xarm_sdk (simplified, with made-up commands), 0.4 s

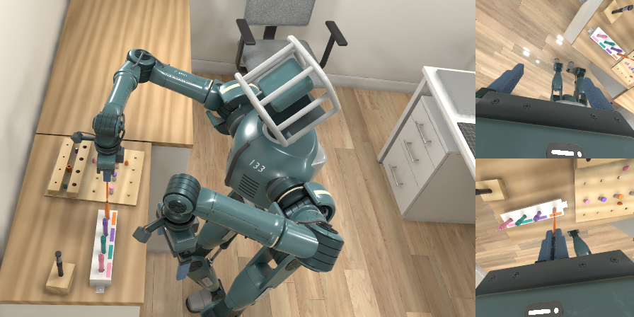R 468 -154 250, 0 0 -100, -36 -93 0, 4. L 440 253 450, 0 0 -100, 0 -100 0, 110. Base. Camera 734 791 1428, -41 -55 -72, -89 42 19
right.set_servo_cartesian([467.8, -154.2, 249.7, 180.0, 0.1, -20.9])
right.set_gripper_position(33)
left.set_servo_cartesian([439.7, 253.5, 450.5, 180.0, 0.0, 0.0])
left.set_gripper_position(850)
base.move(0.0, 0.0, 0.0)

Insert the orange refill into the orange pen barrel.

right.set_servo_cartesian([467.6, -153.9, 240.8, 179.9, 0.0, -20.9])
right.set_gripper_position(3)
left.set_servo_cartesian([439.6, 253.5, 450.5, 180.0, 0.0, 0.0])
base.move(-0.2, -0.2, 0.0)
